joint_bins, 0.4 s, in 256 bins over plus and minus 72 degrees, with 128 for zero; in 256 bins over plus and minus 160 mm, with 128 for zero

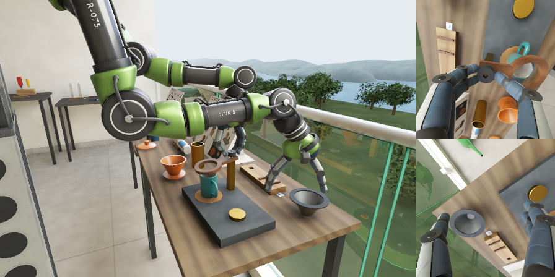R joints 20 4 92 -16 -59 -154, 518 -411 139, 0 1 -100, -74 68 1, 126, tips 0 -75 146, 12 74 146, -12 74 146. L joints -41 39 46 19 -113 37, 495 -173 178, 11 -2 -99, -98 13 -11, 26, tips 0 24 145, 12 -20 147, -12 -19 146. Torso joints 817. Base. Camera -18 -744 471, 56 77 -31, 80 -59 -1

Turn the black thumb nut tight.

128 128 128 128 128 128 255 128 128 128 128 128 128 128 128 128 130 119 143 147 150 188 85 128 133 129 128 123 128 128 122 128 128 128 128 128
